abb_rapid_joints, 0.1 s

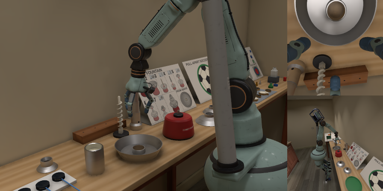R joints -13 4 124 0 37 -39, 371 97 982, 11 6 -99, 61 78 11, 80, tips 0 -48 146, 41 24 147, -41 24 147. Torso joints 255. Base. Camera -422 921 1369, 64 -72 -27, -75 -66 -3
MoveAbsJ [-13.2,4.0,123.9,-0.1,36.8,-38.7], vmax, fine, tool0;
g_MoveTo 79.7;
Set_thumb [0.0,-48.0,146.4];
Set_index [41.3,24.0,146.8];
Set_middle [-41.3,24.0,146.8];
Set_torso [255.4];
Set_base [0.0,0.0,0.0];

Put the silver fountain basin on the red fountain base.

MoveAbsJ [-15.8,6.9,123.3,-2.0,37.1,-43.8], vmax, fine, tool0;
g_MoveTo 80.3;
Set_thumb [0.0,-48.2,146.4];
Set_index [41.2,23.6,146.8];
Set_middle [-41.1,23.6,146.8];
